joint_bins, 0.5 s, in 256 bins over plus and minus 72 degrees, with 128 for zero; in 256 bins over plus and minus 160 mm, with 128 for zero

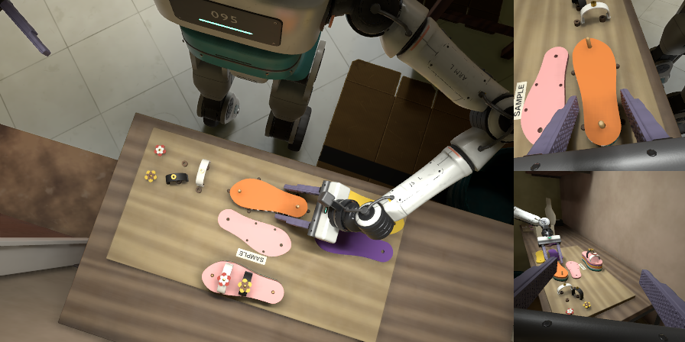R joints -25 45 63 111 -47 89 -48, 327 -372 337, 52 84 -17, 84 -54 -10, 128. L joints 57 71 -80 106 -63 53 -75, 388 204 57, -1 -67 -74, -100 1 0, 66. Torso joints 386. Base. Camera 491 167 1072, -15 -5 -99, -29 96 -1

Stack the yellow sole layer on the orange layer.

128 128 128 128 128 128 128 255 130 132 129 134 124 123 140 139 128 128 128 128
